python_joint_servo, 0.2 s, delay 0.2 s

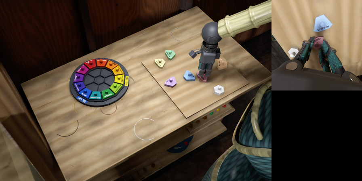R joints 153 50 9 124 -69 -53 -8, 579 -396 66, 0 0 -100, 73 -68 0, 28. Torso joints 447. Base. Camera 37 392 1188, 47 -34 -81, -63 -78 -4
arm.servo_j([2.672, 0.872, 0.152, 2.158, -1.204, -0.924, -0.133])
arm.gripper.move(0.028)
torso.move(0.447)
base.move(0.000, 0.000, 0.000)

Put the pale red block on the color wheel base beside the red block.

arm.servo_j([2.632, 0.873, 0.153, 2.158, -1.237, -0.894, -0.112])
